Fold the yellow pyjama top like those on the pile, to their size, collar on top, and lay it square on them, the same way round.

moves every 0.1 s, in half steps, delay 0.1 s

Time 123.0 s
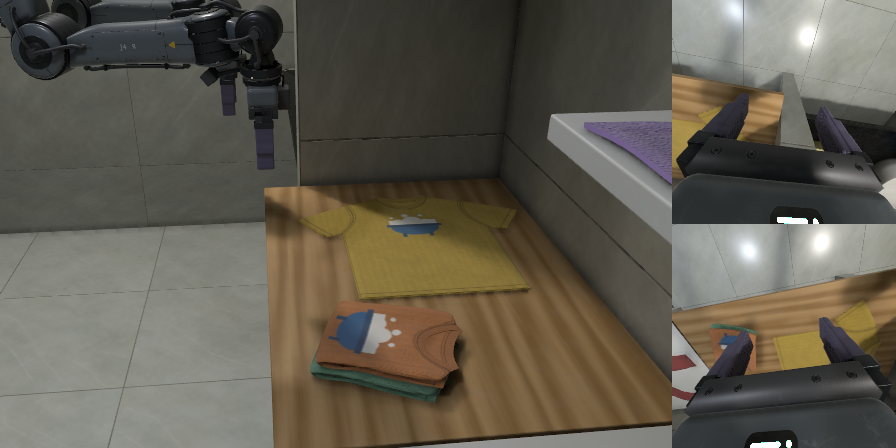C527 R471604527500600500489500599094e382558536 L439615637500600500489500599094e351563657

hold
B501497500
B504488500
B508476500
B512464500
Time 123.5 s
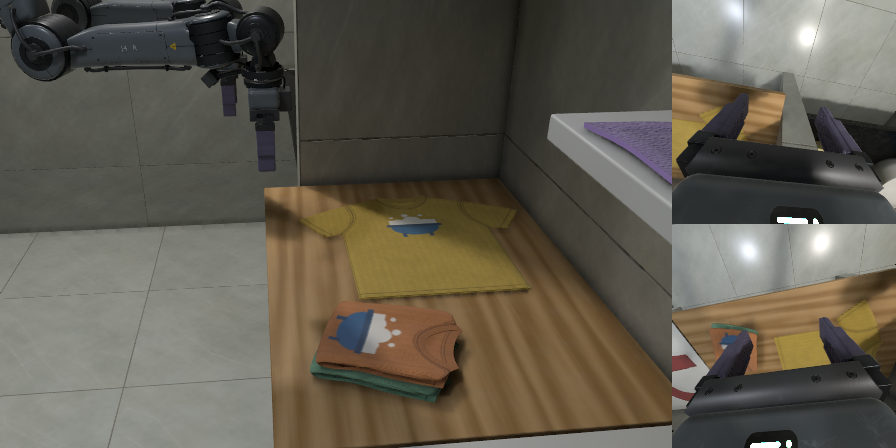C527 R473604524500600500489500599094e383558534 L440615635500600500489500599094e352563655

B515455500
B517448500
B518443500
B519441500
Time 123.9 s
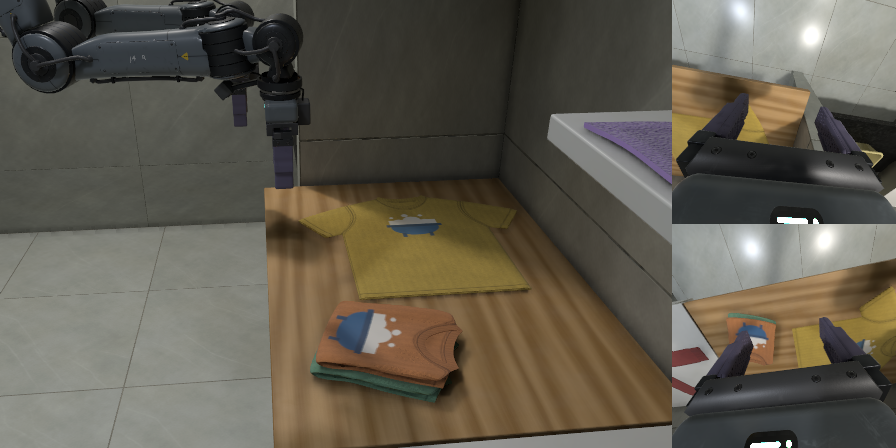C527 R482604504500600500489500599094e391558516 L450615614500600500489500599094e360563637

B519442500
B518445500
B517450500
B514458500
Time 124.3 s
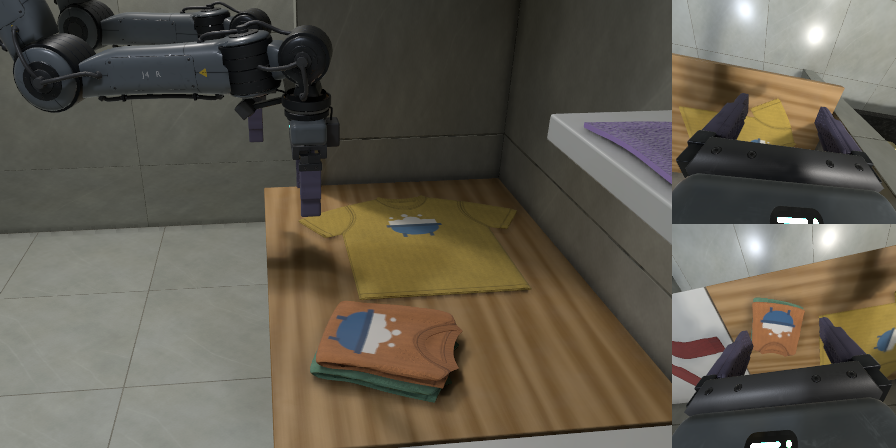C527 R493604479500600500489500599094e402558491 L461615589500600500489500599094e371563612

B510469500
B507480500
B503491500
hold
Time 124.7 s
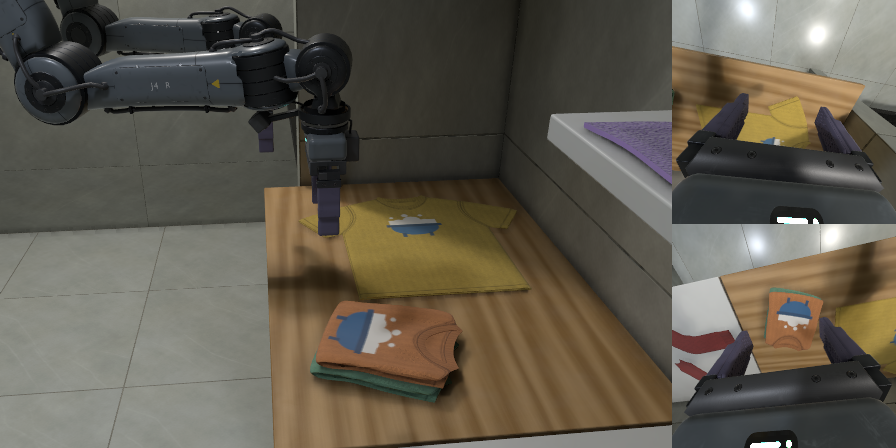C527 R499604467500600500489500599094e409558477 L467615577500600500489500599094e378563598

hold
hold
hold
hold
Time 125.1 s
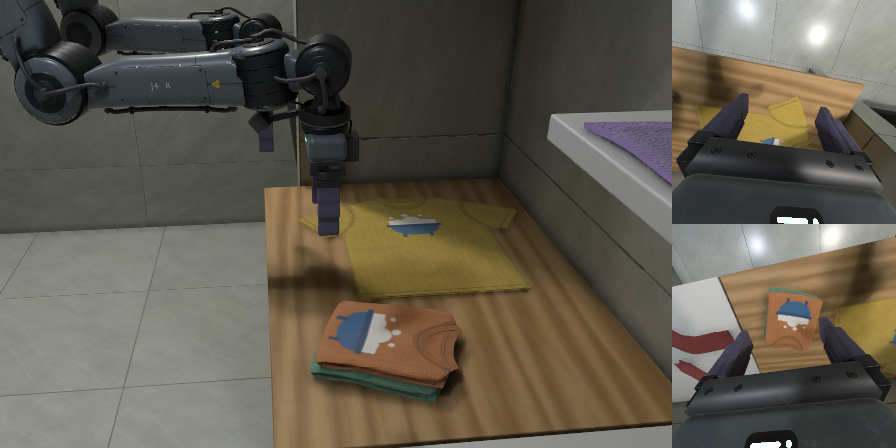C527 R499604467500600500489500599094e409558477 L466615578500600500489500599094e378563598

hold
hold
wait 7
Re506500510
hold
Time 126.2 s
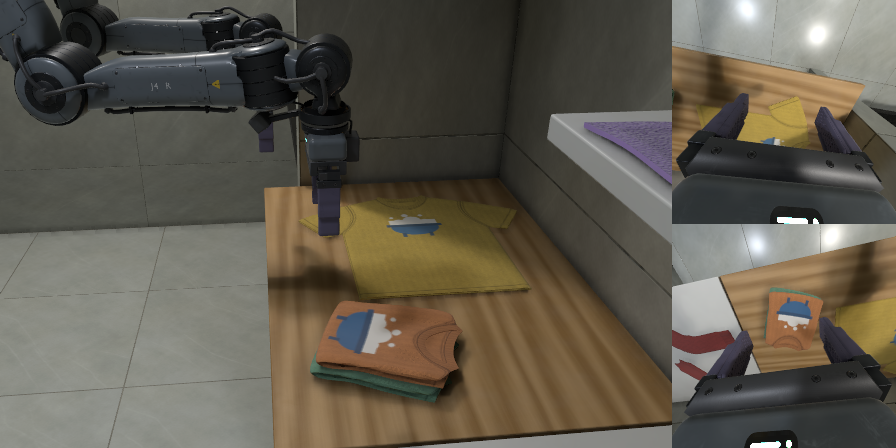C527 R499604467500600500489500599094e409558476 L466615578500600500489500599094e378563598

Re510496509
hold
R500500500500500500474e513494506 L502500501500500500474
R501500504500496500500 L503498503500504500500
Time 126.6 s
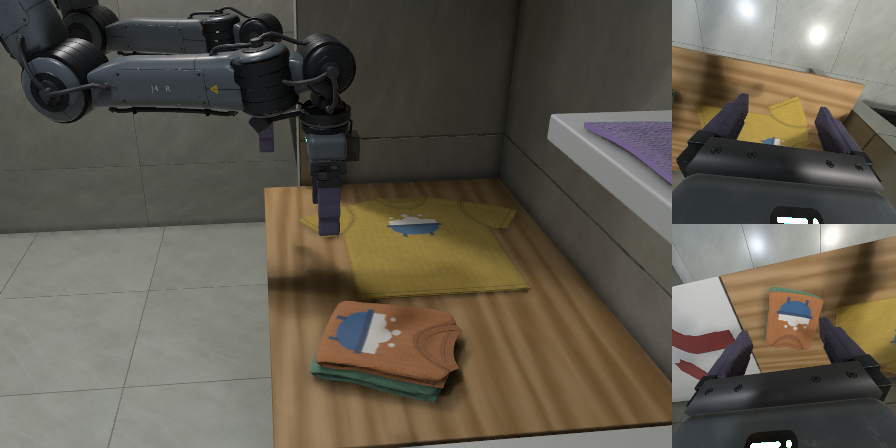C527 R499604467500600500489500599094e411557478 L466615578500600500489500599094e378564598

R506496508500492500500 L509496504500508500500
R509496515500488500500 L514492508500512500500
R511496520500484500500 L519490513500516500500
R517494523500480500500 L526488517500520500500
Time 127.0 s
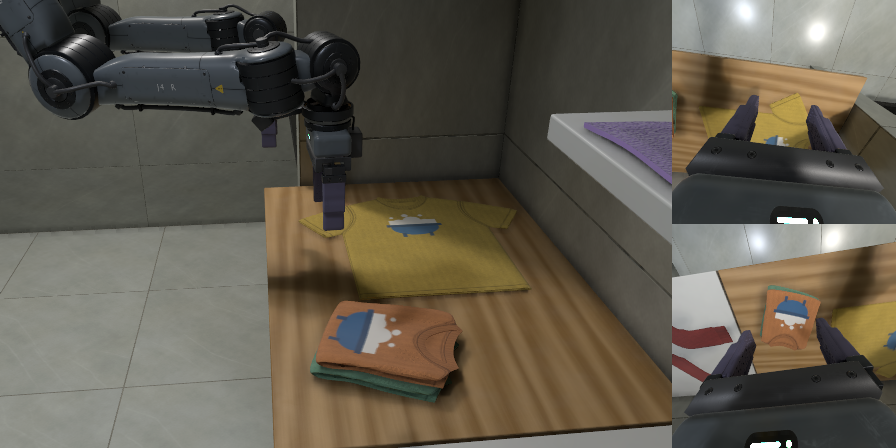C527 R500603469500600500482500598079e413556479 L469614579500600500496500600068e380563597

R519490528500476500500 L532486519500524500500
R522490533500470500500 L536482522500530500500
R524490535500466500500 L539480525500532500500
R525488538500466500500 L540480527500532500500
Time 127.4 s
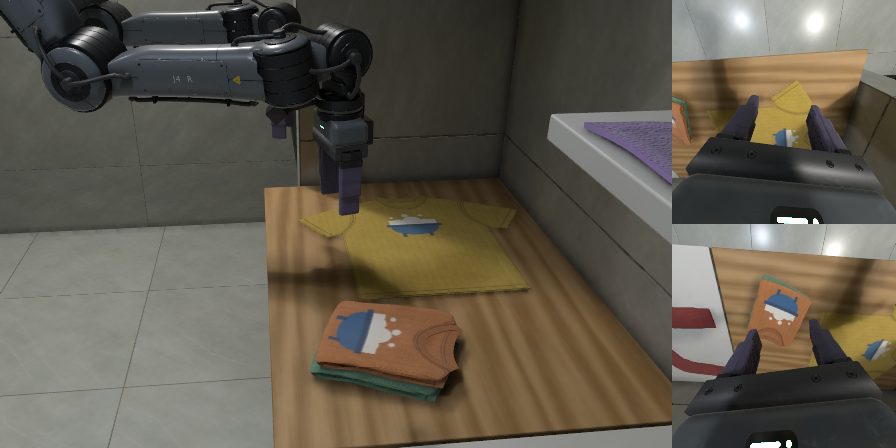C527 R504602476500600500462500592068e417554480 L476611584500600500517500599068e386562597

R527488538500466500500 L543480526500534500500
R527488538502466501500 L543480526500534500500
R525488538502466501500 L543480526500534500500
R525488540500466500500 L540480527500534500500
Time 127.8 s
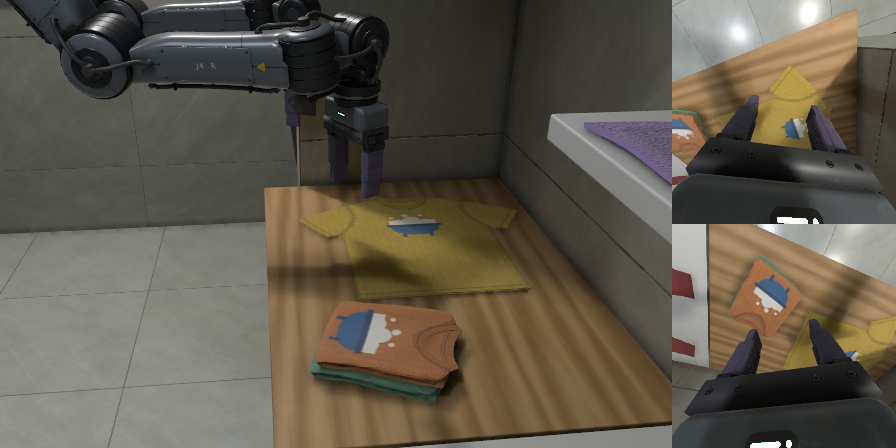C527 R510599484500600500439500579068e424550482 L485606590500600500542500591068e395558597

R525490540500466500500 L540480527500534500500
R525488538500466500500 L543480526501534498500
R528488536500466500500 L543480526501534498500
R527488538501466498500 L540480527500532500500
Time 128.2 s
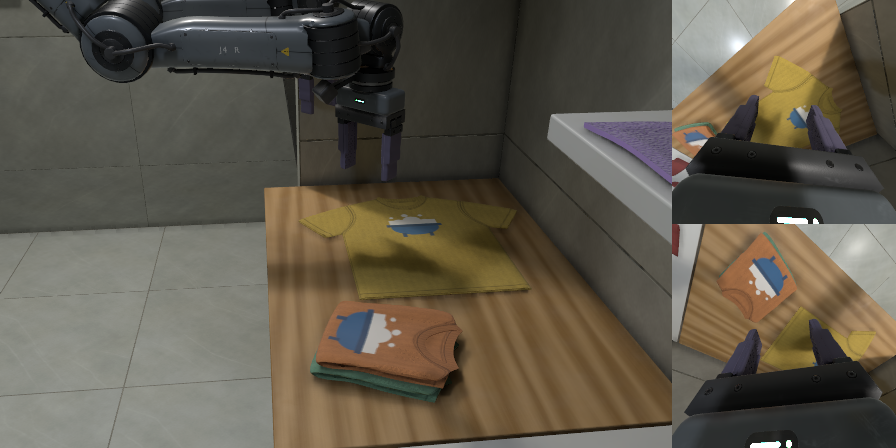C527 R516596493500600500420500560068e430544484 L495602596500600500564500576068e404553599

R525488538501466498500 L542478528500532500500
R525488540500468500500 L542480528500534500500
R527488538500468500500 L540480527500534500500
R527488538502466501500 L540480527500534500500
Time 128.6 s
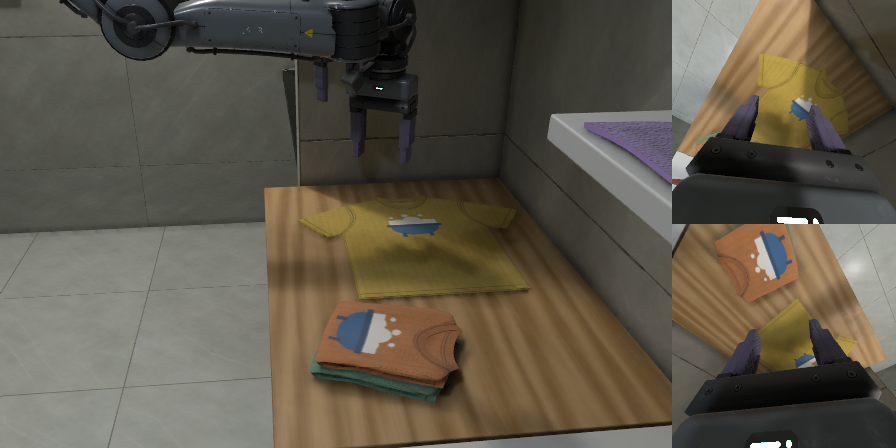C527 R522594502500600499407500538068e437537485 L504598602500600500582500557068e414546602

R525488538502466501500 L543480526500534500500
R525488540500466500500 L543480526500534500500
R523490537500468500500 L541480525501532498500
R522490533500470500500 L535482524501528498500
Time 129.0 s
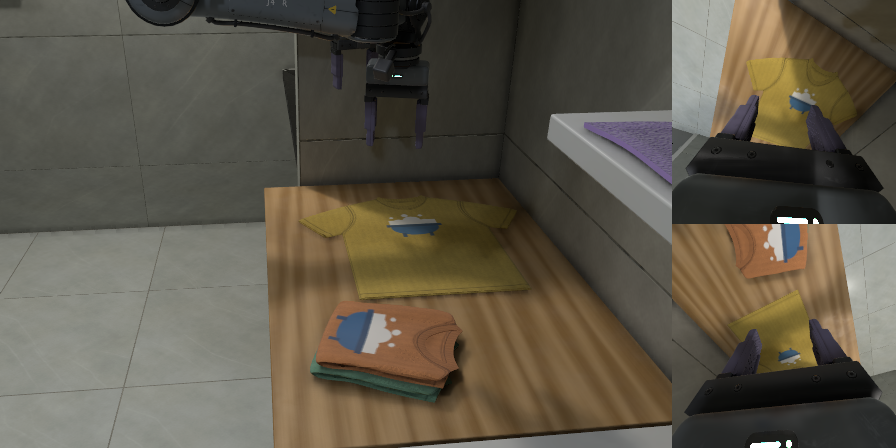C527 R528591512500600500400500509068e447524487 L514593609500600500595500531068e427533609

R519490528501474498500 L530484520500524500500
R516492525501480498500 L527488515500520500500
R511496520500484500500 L522490512500516500500
R509496513500488500500 L514494510500512500500
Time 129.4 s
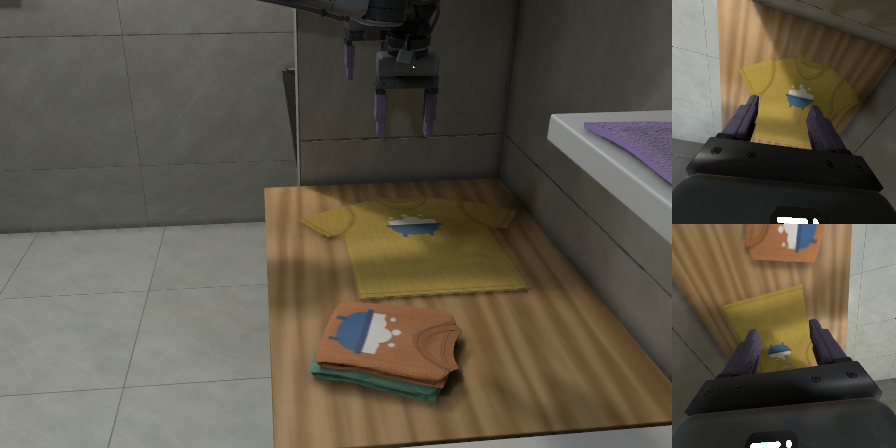C527 R531590516500600500400500494068e450517490 L520590612500600500599500516068e432525612

R506496508500492500500 L509494506500508500500
L503498503
hold
hold
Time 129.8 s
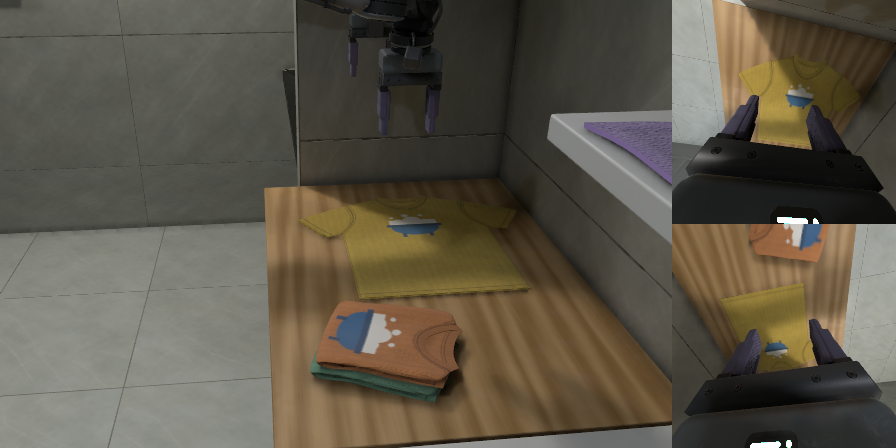C527 R532589518500600500401500489068e452513492 L521589613500600500599500511068e435520613

hold
R502502501 L500502500
R500508500e500506500 L500508500e498510499
R500518500e500518500 L500518500e498522499
R498528499e500528500 L498528499e499530502
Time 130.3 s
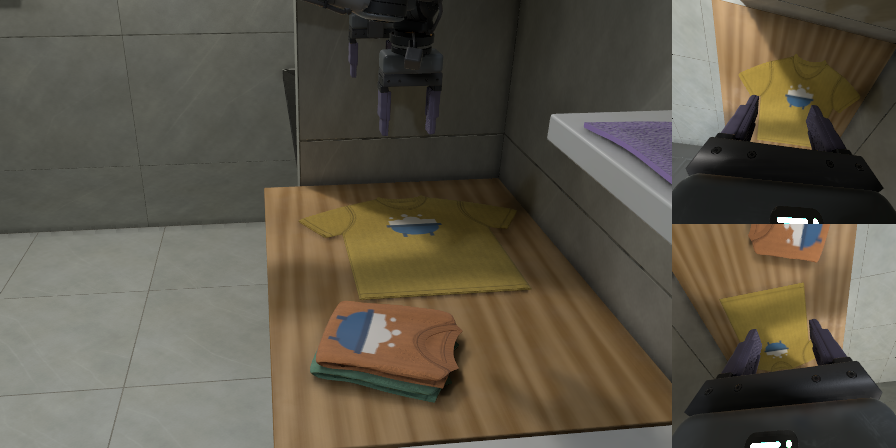C527 R532590518500600500401500489068e452513492 L522590614500600500599500512068e435521613

R500532500e500534500 L500532500e499534502
R502540501e500538500 L502538501e500538500
R500548500e499540502 L501546498e500540500
R500552500e499540502 L498552499e502538501
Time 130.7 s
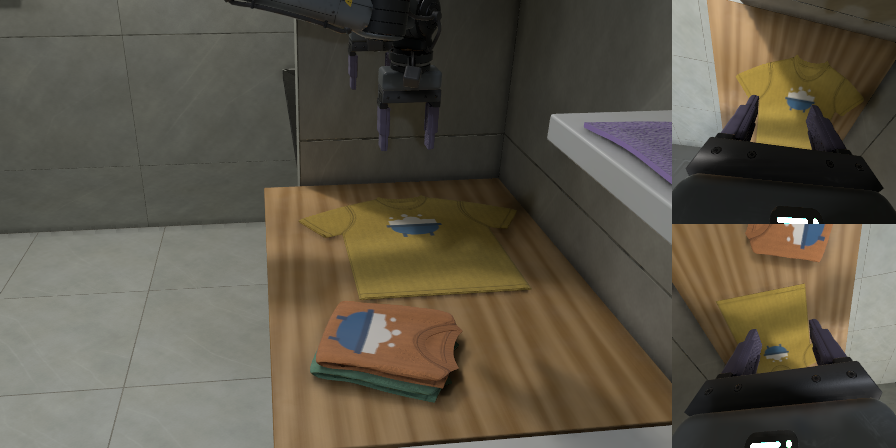C527 R532597518500600500401500489068e452521492 L522597614500600500599500512068e435528613

R500544500e500540500 L500546500e499538502
R499540502e500540500 L502542501e500540500
R500540500e500540500 L502540501e500542500
R500542500e500542500 L500540500e499542502
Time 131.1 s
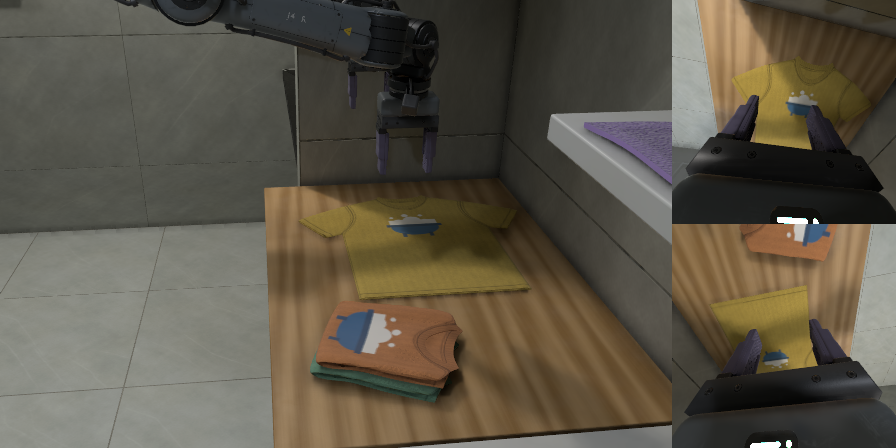C527 R532609518500600500401500489068e452532492 L521609613500600500599500512068e435539613

R500542500e500544500 L500542500e499544502
R500542500e500544500 L500542500e500544500
R500544500e500542500 L500544500e498544499
R500540500e500542500 L500540500e498542499
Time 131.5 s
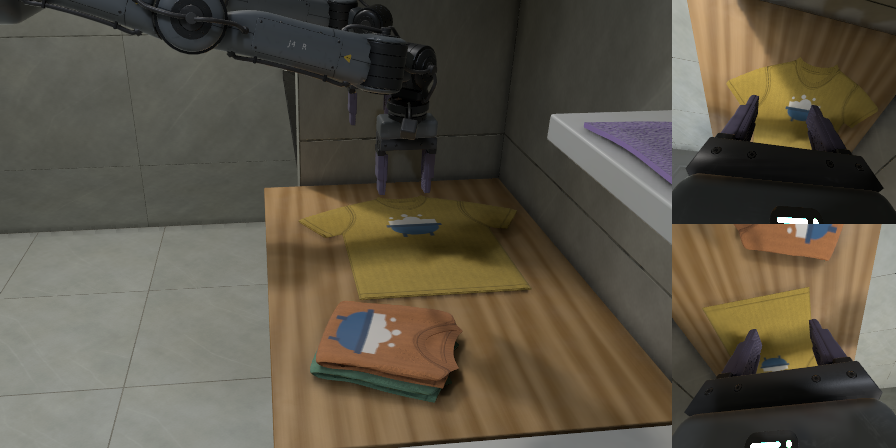C527 R532617518500600500401500489068e452539492 L521618613500600500599500512068e435547613

R500540500e500540500 L500540500e500540500
R502540501e500540500 L500540500e499540502
R500542500e500542500 L500542500e499542502
R500542500e500542500 L500542500e500542500
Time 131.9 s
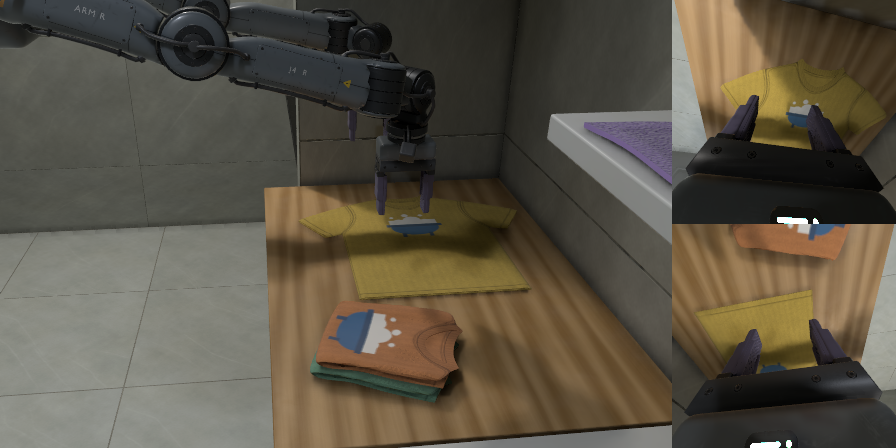C527 R532627518500600500401500489068e452548492 L521627613500600500599500512068e435556613

R500540500e500542500 L500540500e500542500
R500540500e500542500 L501540498e500542500
R500544500e500542500 L500544500e500542500
R500542500e500542500 L500542500e500542500
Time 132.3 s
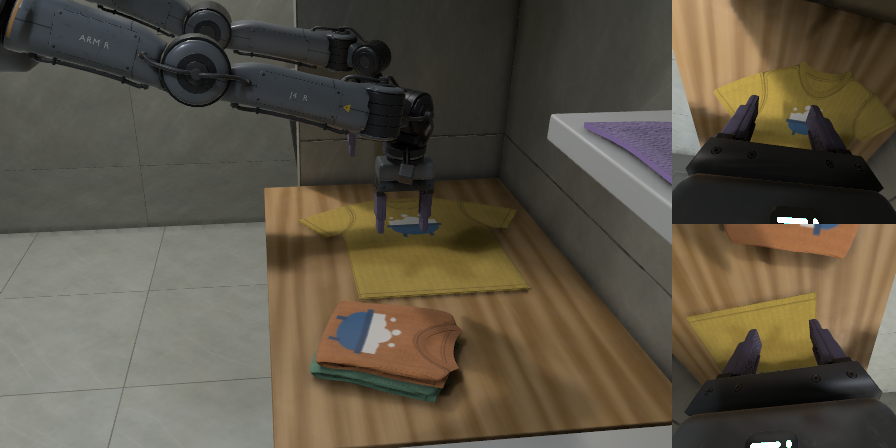C527 R532636518500600500401500489068e452558492 L521636613500600500599500512068e435565613

R500542500e500542500 L500542500e500542500
R500542500e500542500 L500542500e500542500
R500540500e500542500 L500540500e500542500
R500540500e500542500 L500540500e500542500
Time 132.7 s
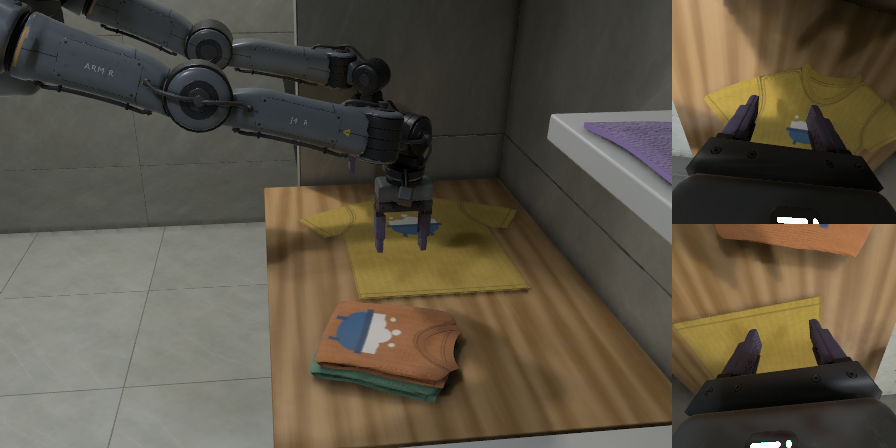C527 R532646518500600500401500489068e452567492 L521646613500600500599500512068e435575613

R500540500e500542500 L500540500e500542500
R500540500e500542500 L500540500e500542500
R500536500e501542498 L500534500e498544499
R500526500e499540498 L500526500e498542499
